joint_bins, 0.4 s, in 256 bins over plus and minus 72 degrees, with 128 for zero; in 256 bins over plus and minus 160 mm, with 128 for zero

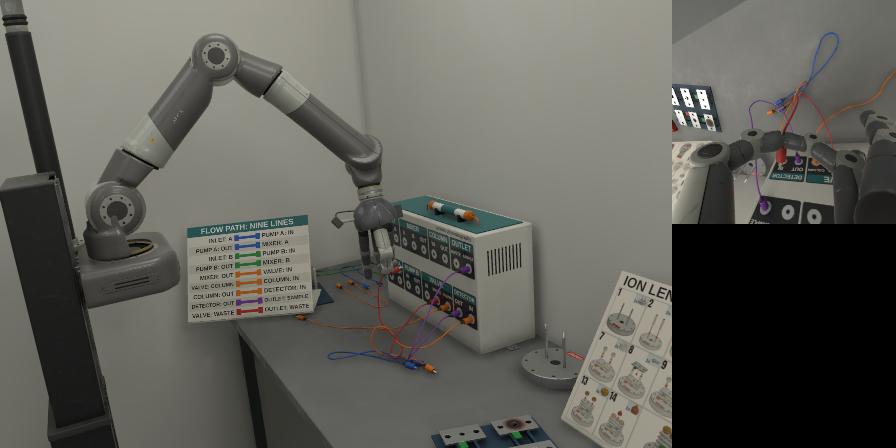R joints 0 38 -14 99 -25 50 -88, 608 -183 212, -3 -28 -96, 30 91 -28, 0, tips 0 -13 158, 30 105 171, 0 8 160, -30 105 171. Torso joints 960. Base. Camera 2 -1414 689, 36 90 -25, 91 -40 -11

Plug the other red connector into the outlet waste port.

135 143 135 100 119 133 100 0 128 129 128 128 124 131 128 126 127 128 123 131 128 128 128 128
